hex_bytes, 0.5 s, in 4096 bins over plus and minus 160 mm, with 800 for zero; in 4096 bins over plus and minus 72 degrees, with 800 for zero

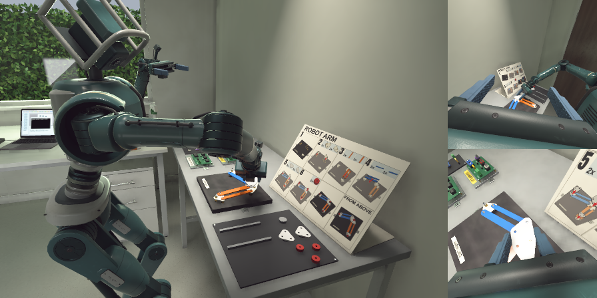R 119 456 874, 13 75 65, 98 -1 -19, 46. L -206 70 1132, 80 7 -60, -60 12 -79, 110. Base. Camera 523, 1 36 93, 100 -2 0

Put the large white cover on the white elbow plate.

7CA7F68A87FD808807AB6800800800800800800000800800800
